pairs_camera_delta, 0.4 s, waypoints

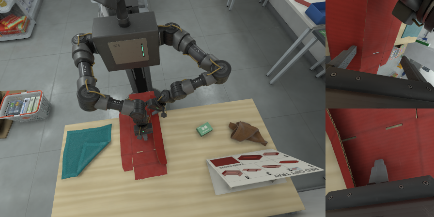R -110 194 1002, 7 71 70, -99 15 -5, 0. L -107 22 1009, -67 43 61, -73 -21 -65, 110. Base. Camera 995, -2 -45 -89

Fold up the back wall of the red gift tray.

R: position x=+1 y=+3 z=+10 rotation rx=+0.6 ry=+0.1 rz=-0.2 | L: position x=-5 y=+5 z=+4 rotation rx=+0.0 ry=-1.0 rz=+0.6 grip=-1 | base forward=+0 left=+0 turn_left=+0.0
